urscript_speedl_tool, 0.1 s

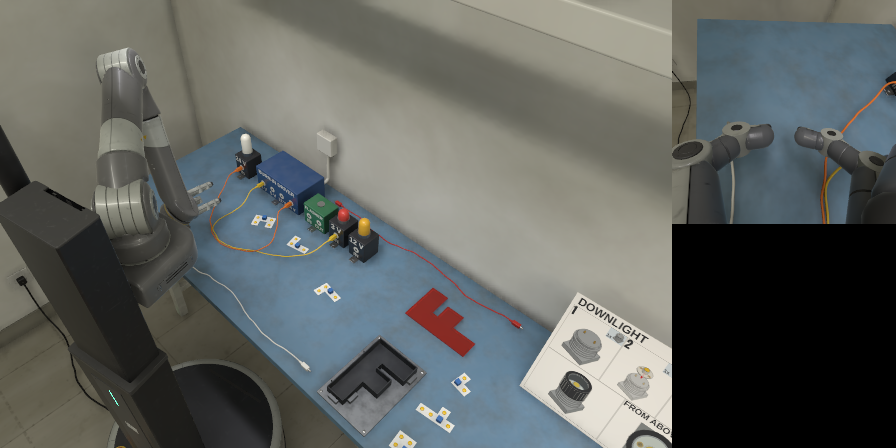R -528 1239 1308, -29 65 71, 87 -14 48, 21, tips 0 -23 158, 30 125 157, 0 21 160, -30 125 157. Base. Camera 1324, 0 71 71, 100 1 0

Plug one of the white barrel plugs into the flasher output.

speedl(in_tool([-0.038, -0.129, -0.025, 0.55, 0.05, -0.39]), a=5)
rq_move(219)
set_thumb([0.000, 0.000, 0.000])
set_index([0.000, 0.000, 0.000])
set_middle([0.000, 0.000, 0.000])
set_ring([0.000, 0.000, 0.000])
set_base([0.000, 0.000, 0.00])
